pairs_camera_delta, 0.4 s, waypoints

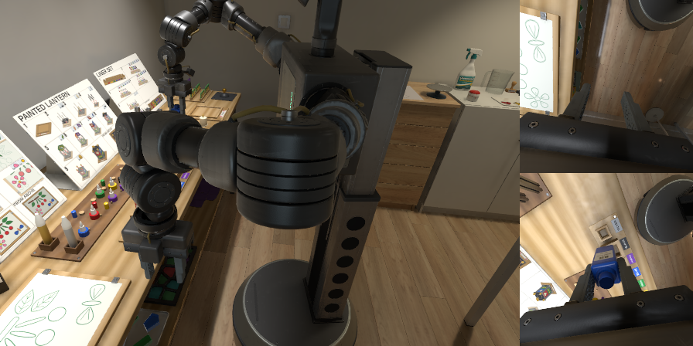R -310 -229 1182, -5 84 54, 94 22 -25, 35. L -181 192 601, -5 84 54, 99 11 -7, 50. Base. Camera 668, 5 -84 -54

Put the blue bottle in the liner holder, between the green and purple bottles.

R: position x=-17 y=+110 z=-103 rotation rx=+0.1 ry=-8.1 rz=-5.2 grip=-11 | L: position x=+0 y=+0 z=+0 | base forward=+0 left=+0 turn_left=+0.0
